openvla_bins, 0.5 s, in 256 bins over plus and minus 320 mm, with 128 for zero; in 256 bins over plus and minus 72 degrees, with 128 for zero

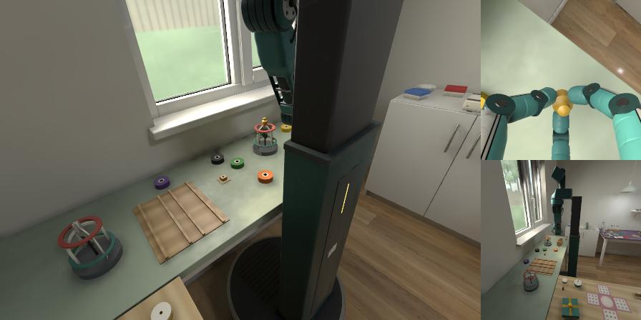R 359 -228 1049, 24 65 73, 71 39 -58, 16, tips 0 -14 152, 15 9 151, -15 9 152. Base. Camera 481, -8 -84 -53

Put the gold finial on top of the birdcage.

77 122 108 130 114 122 2 128 128 128 128 128 128 128 128 128 128 128 128
